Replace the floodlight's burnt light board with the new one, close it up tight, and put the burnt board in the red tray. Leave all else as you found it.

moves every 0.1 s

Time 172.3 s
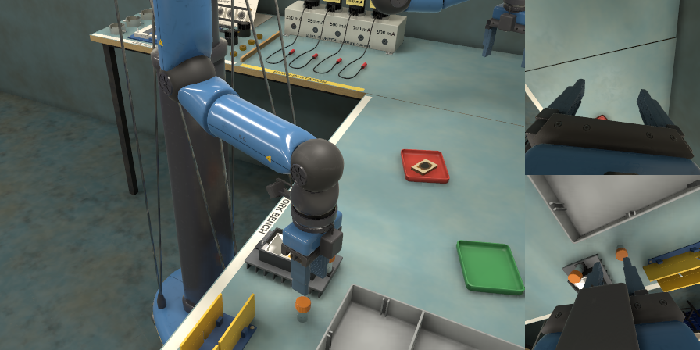C535 R520662399500600500436501423039e468597461 L657631563505600500564496424094e576585552

R492509484499497501506
R496506492
hold
hold
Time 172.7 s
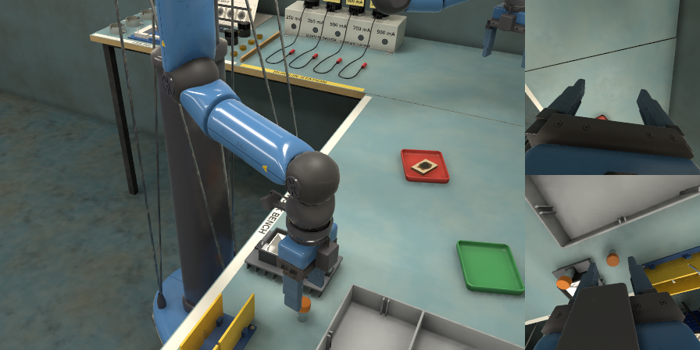C535 R518664396500600500437500422055e470597459 L657631563505600500564496424094e576585552

R500500500
hold
hold
hold
hold
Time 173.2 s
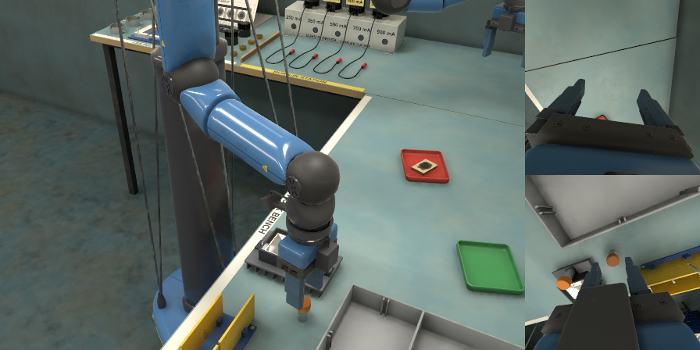C535 R518665396500600500437500422045e470597459 L657631563505600500564496424094e576585552

R499505500
R499511500
R499513500
R500512500
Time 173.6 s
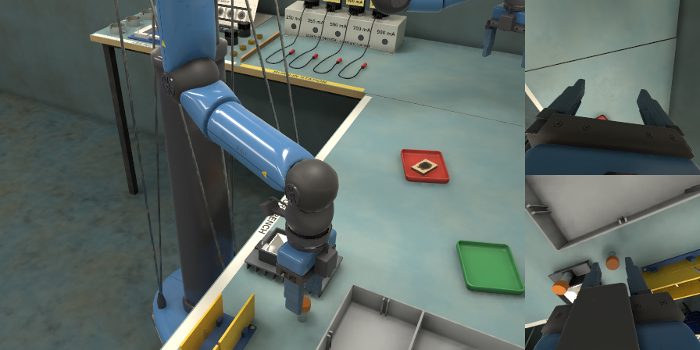C535 R518668396500600500437500422045e470597459 L657631563505600500564496424094e576585552

R500510500
R500507500500500500460
R500503500500500500460
R500501500500500499460
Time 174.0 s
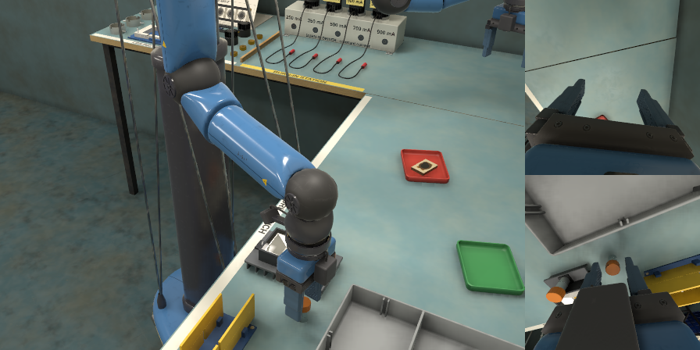C535 R518672396500600500437500422045e471597458 L657631563505600500564496424094e576585552

R500501500
R500500500500500500466
R500500500
hold
